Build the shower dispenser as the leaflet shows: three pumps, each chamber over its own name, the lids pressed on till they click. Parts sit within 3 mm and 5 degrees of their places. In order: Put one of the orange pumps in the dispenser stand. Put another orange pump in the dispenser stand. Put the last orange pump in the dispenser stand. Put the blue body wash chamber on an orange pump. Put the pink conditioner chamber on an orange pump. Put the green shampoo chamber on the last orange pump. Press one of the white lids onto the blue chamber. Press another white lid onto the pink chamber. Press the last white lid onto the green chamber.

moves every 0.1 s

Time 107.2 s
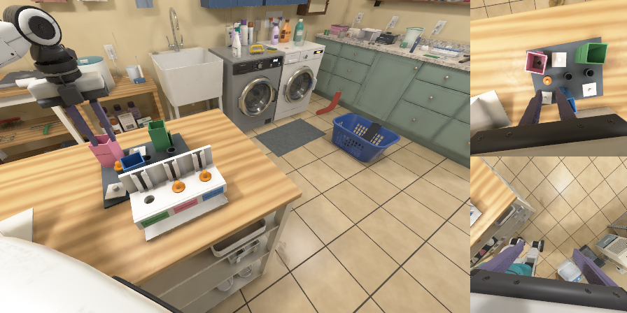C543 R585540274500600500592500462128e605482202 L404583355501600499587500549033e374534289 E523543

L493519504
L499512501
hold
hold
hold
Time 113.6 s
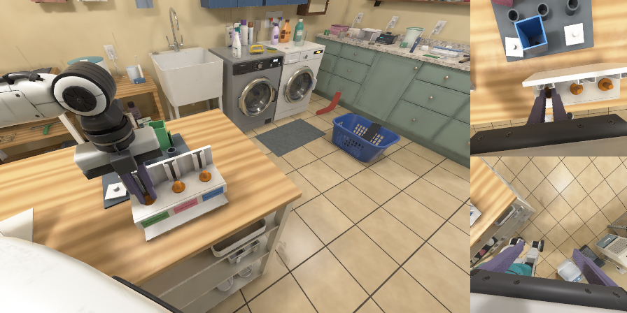C543 R585540274500600500592500462128e605482202 L445595315500600500587500549014e375535291 E523543

hold
L500500500500500500516
hold
hold
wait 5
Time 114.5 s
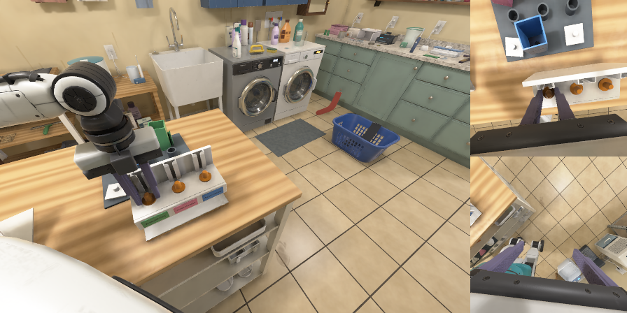C543 R585540274500600500592500462128e605482202 L445595315500600500587500549030e375535291 E523543

L500492500
L500482500
L500469500500499500500
L499462502500498500511
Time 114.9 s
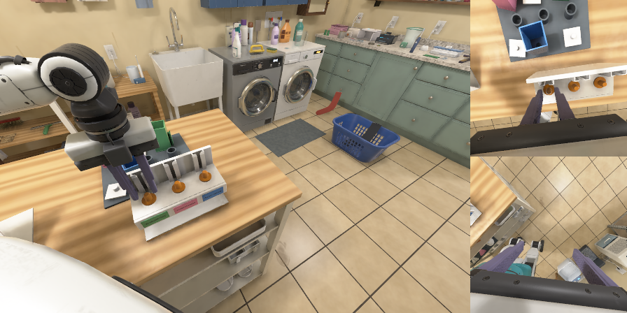C543 R585540274500600500592500462128e605482202 L445587316500600500587500549030e375533292 E523543

L495465508500498500500e503489502
L489474516500498501535
L480486528500497500500
L474497537500497500539
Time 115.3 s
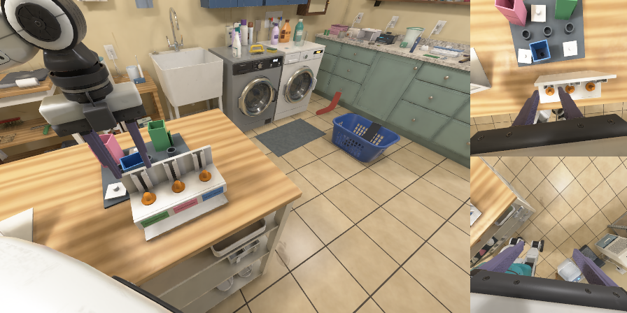C543 R585540274500600500592500462128e605482202 L442576321500600500585500552049e375530292 E523543

L470502541500497500500
L470506541500496501500
L474514536500496501500
L480522529
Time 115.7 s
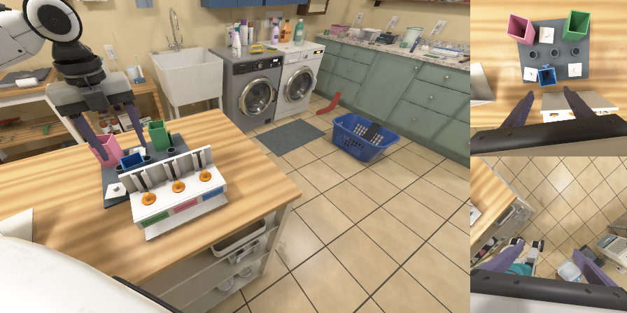C543 R585540274500600500592500462128e605482202 L428578340500600499582500557078e375532291 E523543

L488524517501499501500
L495521506
L499513501502499500500
hold
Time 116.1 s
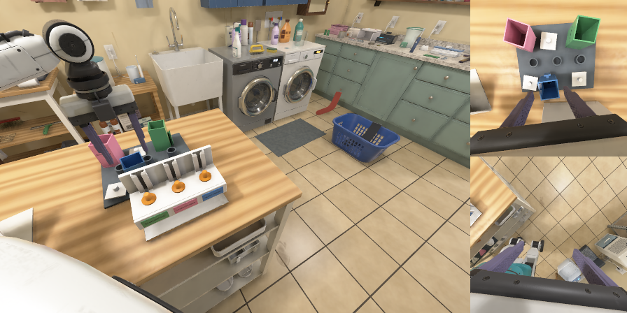C543 R585540274500600500592500462128e605482202 L424587344500600500581500558078e374534290 E523543

L500501500
hold
hold
L501506500
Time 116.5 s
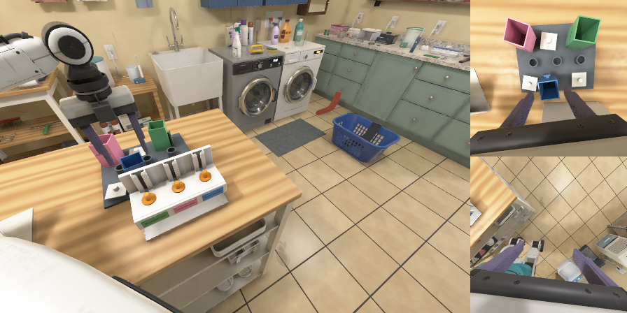C543 R585540274500600500592500462128e605482202 L425587344500600501581500559078e374534290 E523543

L501512501499500500500
L500519501
L500524500
L500520500
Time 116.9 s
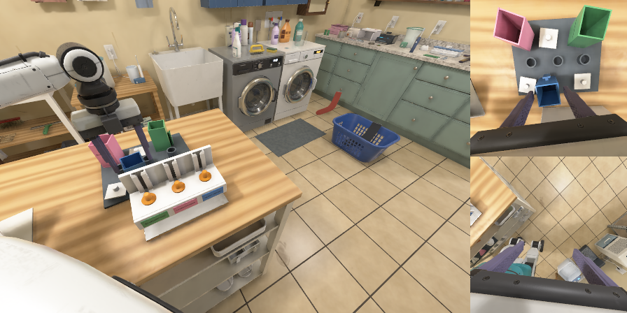C543 R585540274500600500592500462128e605482202 L425596344500600499581500559078e374535290 E523543

L500512500
L500506500
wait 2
L500499500500500500466
hold
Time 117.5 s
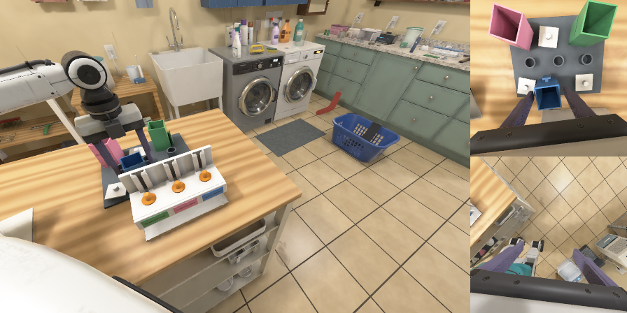C543 R585540274500600500592500462128e605482202 L425598345500600499581500559078e374536290 E523543

hold
hold
hold
hold
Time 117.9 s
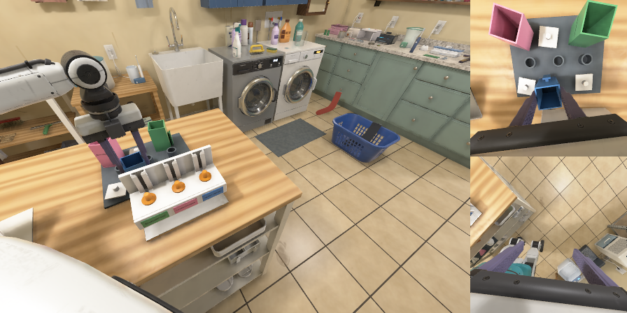C543 R585540274500600500592500462128e605482202 L425598345500600499581500559055e374536290 E523543

hold
hold
L500492500
L501481500
L503467499500501500500
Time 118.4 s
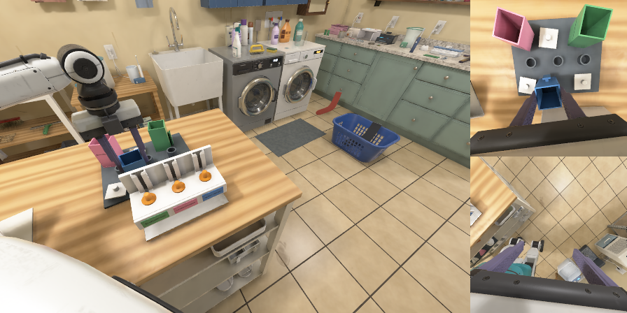C543 R585540274500600500592500462128e605482202 L425594345500600500581500559055e374535290 E523543

L505455499
L510451498500502500500e509484511
L516452497500502501500e511480513
L524455495500502501500e515477516
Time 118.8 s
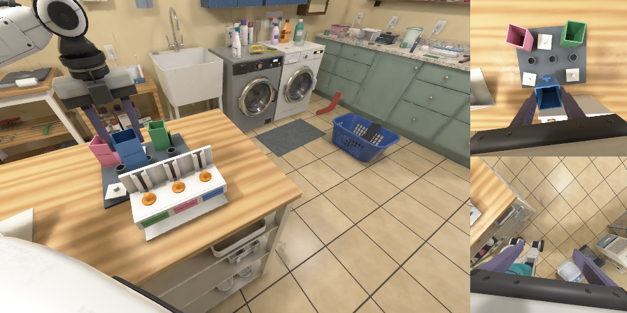C543 R585540274500600500592500462128e605482202 L429574344500600500583500556055e378529294 E523543

L531459493499503500500e518476517
L537466492
L542473492500502500500
L546481491500503500500
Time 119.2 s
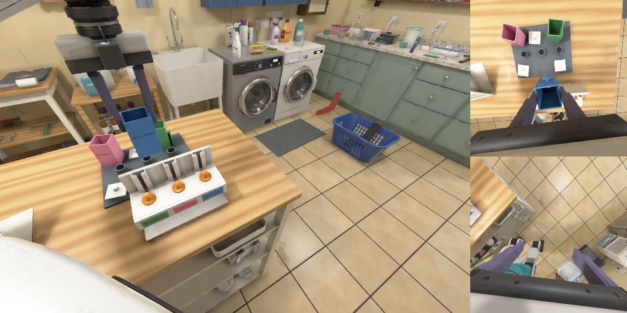C543 R585540274500600500592500462128e605482202 L443560341499600499584501554055e387518303 E523543

L549487490500503499500
L550492489500502499500e529480515
L550497489500502499500e531481514
L545504491500502499500e529488513
